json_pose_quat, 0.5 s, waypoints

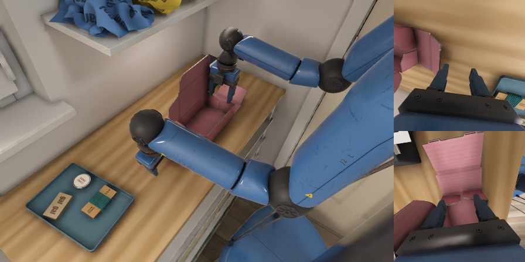R 534 -51 72, 2 1 -100, -97 -24 -2, 65. L 450 310 63, 16 -22 -96, -20 95 -24, 50. Base. Camera 93 560 674, 45 -51 -73, -70 -71 6
{"right": {"position": [0.534, -0.051, 0.072], "rotation": [0.007, -0.786, 0.618, -0.004], "gripper": 0.065}, "left": {"position": [0.450, 0.310, 0.063], "rotation": [0.067, -0.111, 0.985, -0.117], "gripper": 0.050}, "base": [0.000, 0.000, 0.000]}

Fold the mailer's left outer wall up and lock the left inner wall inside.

{"right": {"position": [0.530, -0.054, 0.058], "rotation": [0.000, -0.784, 0.620, 0.000], "gripper": 0.066}, "left": {"position": [0.464, 0.254, 0.068], "rotation": [0.080, -0.116, 0.951, -0.274]}}
